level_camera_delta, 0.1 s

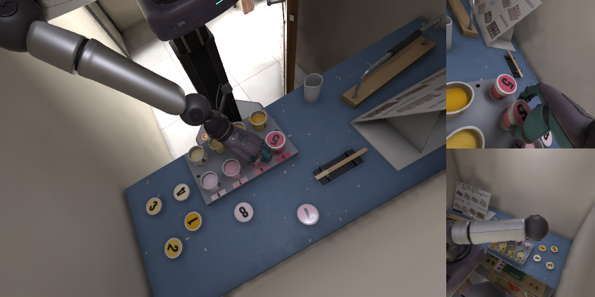R -62 608 260, 1 100 -1, 90 -1 -43, 48, tips 15 15 124, 24 77 125, 6 78 125, -10 43 56, -22 41 51. Base. Camera 697, -23 88 41, 97 25 0

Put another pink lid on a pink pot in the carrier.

R499499500500500500485t502526495i499487498m500487497r500500500l500500500 B500500500
